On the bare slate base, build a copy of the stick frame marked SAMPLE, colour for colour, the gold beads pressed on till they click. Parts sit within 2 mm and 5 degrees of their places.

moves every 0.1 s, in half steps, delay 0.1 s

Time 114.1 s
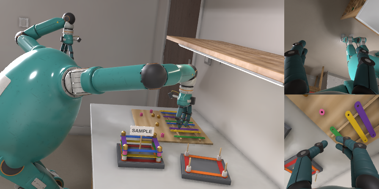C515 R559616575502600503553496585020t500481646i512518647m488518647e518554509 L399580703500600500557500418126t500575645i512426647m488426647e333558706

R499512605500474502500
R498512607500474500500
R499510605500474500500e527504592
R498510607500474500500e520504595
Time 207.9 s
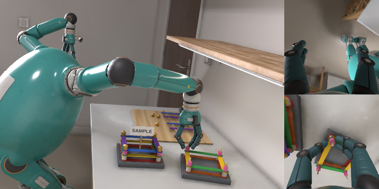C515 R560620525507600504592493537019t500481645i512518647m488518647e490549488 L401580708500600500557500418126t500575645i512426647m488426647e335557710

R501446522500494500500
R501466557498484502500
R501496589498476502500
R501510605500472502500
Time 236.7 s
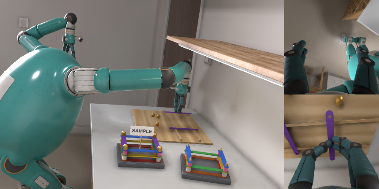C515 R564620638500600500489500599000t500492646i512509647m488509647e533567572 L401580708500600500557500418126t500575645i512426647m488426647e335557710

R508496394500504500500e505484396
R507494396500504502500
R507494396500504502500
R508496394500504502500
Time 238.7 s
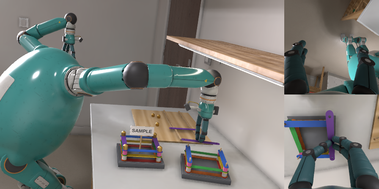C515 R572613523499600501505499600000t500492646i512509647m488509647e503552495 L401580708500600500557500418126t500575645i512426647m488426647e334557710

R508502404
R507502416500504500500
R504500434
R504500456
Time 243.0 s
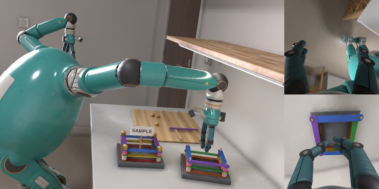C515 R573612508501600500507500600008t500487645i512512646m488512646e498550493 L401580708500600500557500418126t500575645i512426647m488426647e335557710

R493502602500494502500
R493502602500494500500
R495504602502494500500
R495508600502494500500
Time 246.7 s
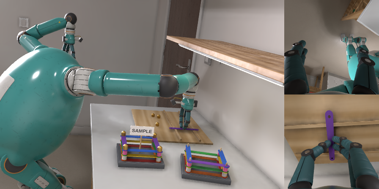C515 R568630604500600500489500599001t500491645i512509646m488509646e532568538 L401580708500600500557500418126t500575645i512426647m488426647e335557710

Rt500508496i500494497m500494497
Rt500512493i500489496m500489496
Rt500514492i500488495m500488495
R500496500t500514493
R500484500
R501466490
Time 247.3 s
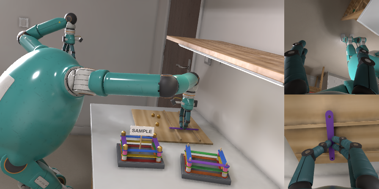C515 R568629604500600500488500599001t500491645i512509646m488509646e532568538 L401580708500600500557500418126t500575645i512426647m488426647e335557710

R503452476
R506454452500502500500
R508472424500506500500
R510486405500508500500
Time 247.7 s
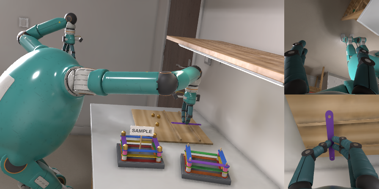C515 R569620596500600500490500599001t500491645i512509646m488509646e531565533 L401580708500600500557500418126t500575645i512426647m488426647e335557710

R511490401500508500500
R511490399500508502500
R513488399500508502500
R513488401498508500500
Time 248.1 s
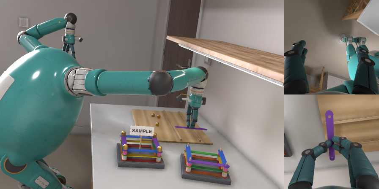C515 R571618574499600501496499600001t500491645i512509646m488509646e524561518 L401580708500600500557500418126t500575645i512426647m488426647e335557710

R510488403498508500500
R511486401500508500500
R513484401500508500500
R512486405498508500500
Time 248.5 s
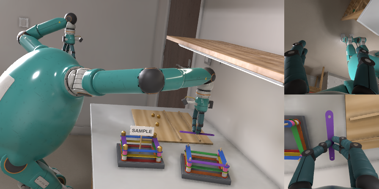C515 R574615552500600501502499600001t500491645i512509646m488509646e515558506 L401580708500600500557500418126t500575645i512426647m488426647e335557710

R509490410498508502500
R508494422500506500500
R508498439500506500500
R505500458
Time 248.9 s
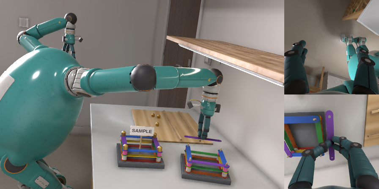C515 R576613533500600501508499600001t500491645i512509646m488509646e509555500 L401580708500600500557500418126t500575645i512426647m488426647e335557710

R503500480
R501500492
hold
hold
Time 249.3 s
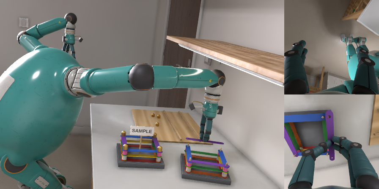C515 R576613529499600500509500600001t500491645i512509646m488509646e507554499 L401580708500600500557500418126t500575645i512426647m488426647e335557710

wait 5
R499502490
R499504480
R499506478500502500500
R500506484
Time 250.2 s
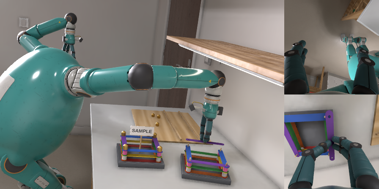C515 R576613527499600500509500600001t500491645i512509646m488509646e507554498 L401580708500600500557500418126t500575645i512426647m488426647e335557711

R499508492
R500510498
R500510500
R500512500
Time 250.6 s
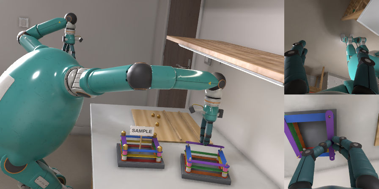C515 R576615525499600500510500600001t500491645i512509646m488509646e506553498 L401580708500600500557500418126t500575645i512426647m488426647e335557711

R500514500
R500516500
R500510500
R500504500
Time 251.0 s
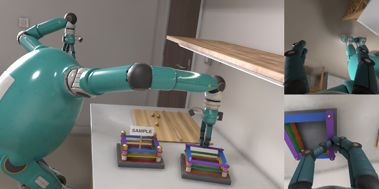C515 R576618525499600500510500600001t500491645i512509646m488509646e506554498 L401580708500600500557500418126t500575645i512426647m488426647e335557710

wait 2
Ri500489495m500489495
Rt500508495i500494497m500494497
Rt500497498i500503499m500503499
Rt500490500i500509500m500509500
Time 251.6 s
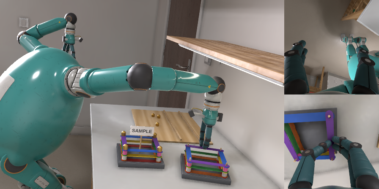C515 R576619525499600500510500600001t500491645i512509646m488509646e506554498 L401580708500600500557500418126t500575645i512426647m488426647e335557710

Rt500488501i500511501m500511501
hold
Rt500496501i500504501m500504501
Ri500501500m500501500
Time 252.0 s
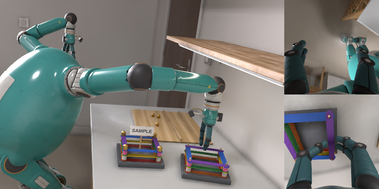C515 R576619525499600500510500600021t500480645i512519647m488519647e506554498 L401580708500600500557500418126t500575645i512426647m488426647e335557710

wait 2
R500496500
R500484500
R498474504
R491470523
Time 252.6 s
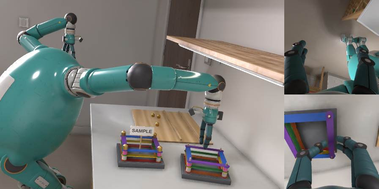C515 R576616525499600500510500600022t500480646i512519647m488519646e506554498 L401580708500600500557500418126t500575645i512426647m488426647e335557711

R482472546
R473488573
R466502592500502500500
R465508598
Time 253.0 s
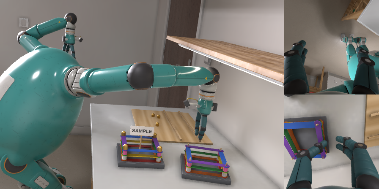C515 R571612537500600500510500600022t500480646i512519647m488519646e506553498 L401580708500600500557500418126t500575645i512426647m488426647e335557711

R463510598
R463512598
R463512598502502500500e530508532
R463512598
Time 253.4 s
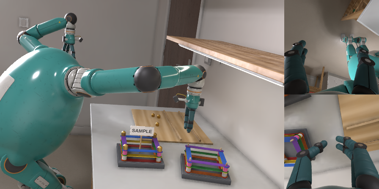C515 R564615559500600500511500599022t500480646i512519647m488519646e512556503 L401580708500600500557500418126t500575645i512426647m488426647e335557711

R463508598
R463512598
R465510598
R463510600500502500500
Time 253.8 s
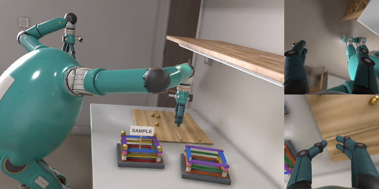C515 R556617581500600500511500599022t500480646i512519647m488519646e520558512 L401580708500600500557500418126t500575645i512426647m488426647e335557710

R463510598
R465510598e533508575
R465510598
R463510600502502500500
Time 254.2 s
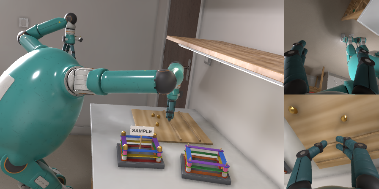C515 R548619603500600499512501599022t500480646i512519647m488519646e529562528 L401580708500600500557500418126t500575645i512426647m488426647e335557710

R463512600
R465510598
R463510598
R466510594e502508591
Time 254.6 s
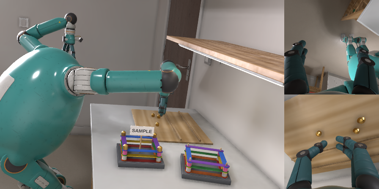C515 R539621626500600500513500599022t500480646i512519647m488519646e534565548 L401580708500600500557500418126t500575645i512426647m488426647e334557710

R468510589e497504586
R473506571500502500500e493504570 Le500500500
R479504552e493506554
R490502533e494502530 Le496496498
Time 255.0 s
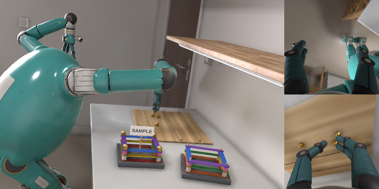C515 R533622643500600499514501599022t500480646i512519647m488519646e534567567 L401579708500600500557500418126t500575645i512426647m488426647e335557711

R496506514
R499498506
hold
hold
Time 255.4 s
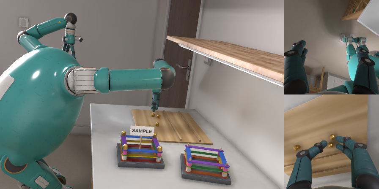C515 R532623647500600499514501599022t500480646i512519647m488519646e533567571 L401580708500600500557500418126t500575645i512426647m488426647e334557710

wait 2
R498510500
R496522499
R494530499
R496532499
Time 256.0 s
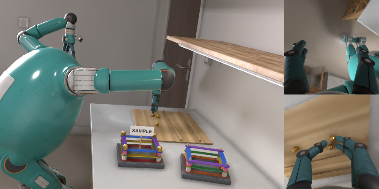C515 R531626647500600499514501599022t500480646i512519647m488519646e533568571 L401580708500600500557500418126t500575645i512426647m488426647e334557710

R500526500502500498500
R500518500
R500508500500500500500
hold
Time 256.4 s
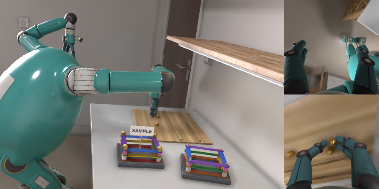C515 R531631646500600500514500599022t500480646i512519647m488519646e533571571 L401580708500600500557500418126t500575645i512426647m488426647e334557710

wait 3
R500500500t500505500i500495500m500495500
hold
Rt500505500i500495500
Rt500505500i500495500m500495500
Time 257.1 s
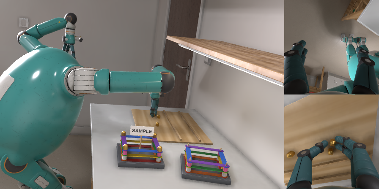C515 R531631647500600500514500599016t500483646i512516647m488516647e533571571 L401580708500600500557500418126t500575645i512426647m488426647e334557710

Rt500505500i500495500m500495500
Rt500501500i500495500m500499500
Ri500495500
Rt500509496i500495497m500493497
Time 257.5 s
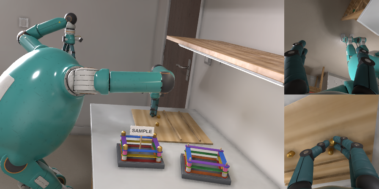C515 R531631647500600500514500599009t500486646i512512647m488513647e533571571 L401580708500600500557500418126t500575645i512426647m488426647e334557710

Rt500517492i500490495m500487495
Rt500518492
R500492500t500515493m500487495
R500478500
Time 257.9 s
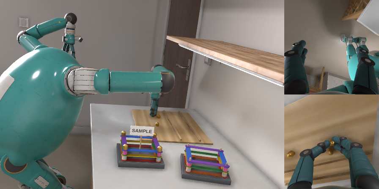C515 R531631647500600500514500599005t500488645i512509646m488513647e533571571 L401580708500600500557500418126t500575645i512426647m488426647e334557710

R503460494t500514494
R507446481500502500500
R516450456500510500500e504468452
R528472425500516500500
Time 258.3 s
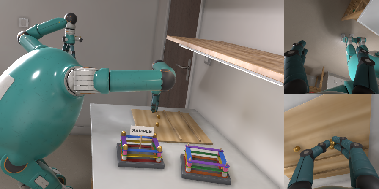C515 R532623645500600500515500599005t500489645i512509646m488513647e533568569 L401580708500600500557500418126t500575645i512426647m488426647e334557710

R536490404500520500500
R538496396500522502500
R535494398500522500500
R535494400500524500500
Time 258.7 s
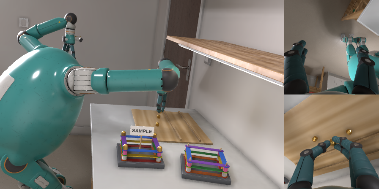C515 R539619625500600501529499596005t500489645i512509646m488513647e534564549 L401580708500600500557500418126t500575645i512426647m488426647e334557710

R537496398500524500500e477482408
R537496398500522500500
R537494400500522500500
R537494400500522500500
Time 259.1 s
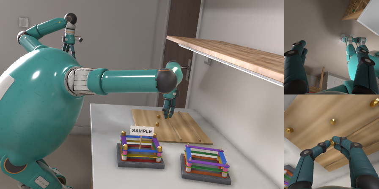C515 R547618603501600502545498589005t500489645i512509646m488513647e529561528 L401580708500600500557500418126t500575645i512426647m488426647e335557710

R537494400500522500500
R537494400500522500500
R537492400500522500500
R537490400500522500500
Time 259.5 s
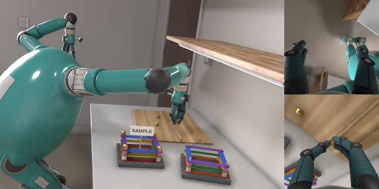C515 R555617581501600502560498580005t500489645i512509646m488513647e520558512 L401580708500600500557500418126t500575645i512426647m488426647e335557710

R537490400498522500500
R537490402498522500500
R537488402500522498500
R537488400500522498500m500486494
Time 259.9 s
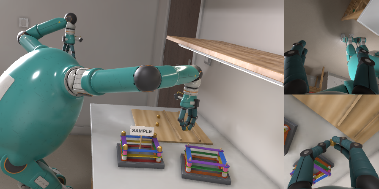C515 R563615558501600502572498569005t500489645i512509646m488513647e511555502 L401580708500600500557500418126t500575645i512426647m488426647e335557710

R537488400500522500500
R537492400500524500500
R539496400500522498500
R539498398500522498500
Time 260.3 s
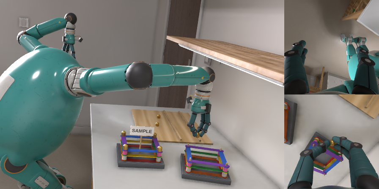C515 R571612536502600502583497555005t500489645i512509646m488513647e504552497 L401580708500600500557500418126t500575645i512426647m488426647e335557710

R537498398500522500500
R537500400498522500500
R539500402498522498500i500491496m500485493
R539500400500522498500t500517492i500489496m500483493
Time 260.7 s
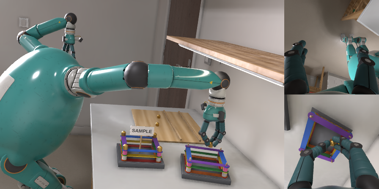C515 R579612513503600502591497540005t500489645i512509646m488513647e504552496 L401580708500600500557500418126t500575645i512426647m488426647e335557710

R536502406500522498500t500519491i500488495m500482492
R531502417498520498500t500520490i500487494
R524502437498514500500t500519490m500481492
R516506458498508500500
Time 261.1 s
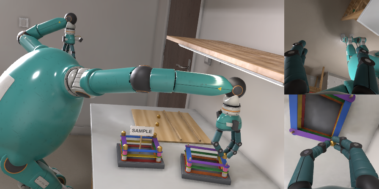C515 R587613493504600502597496525004t500489645i512509646m488513646e510556500 L401580708500600500557500418126t500575645i512426647m488426647e335557710

R509508479498506498500
Rt500514494i500492497m500485494
Rt500513494i500493497m500486494
hold
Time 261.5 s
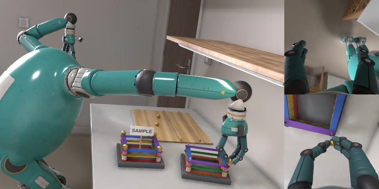C515 R589614487504600502598495520004t500489645i512509646m488513647e513559503 L401580708500600500557500418126t500575645i512426647m488426647e335557710

hold
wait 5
R502500500
hold
hold
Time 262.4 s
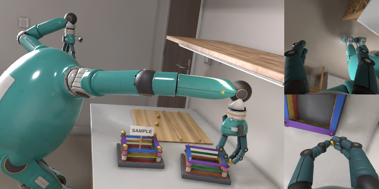C515 R589614487505600501598495520005t500489645i512509646m488513647e513559503 L401580708500600500557500418126t500575645i512426647m488426647e335557711

hold
R496500512
R495500522
R493502521
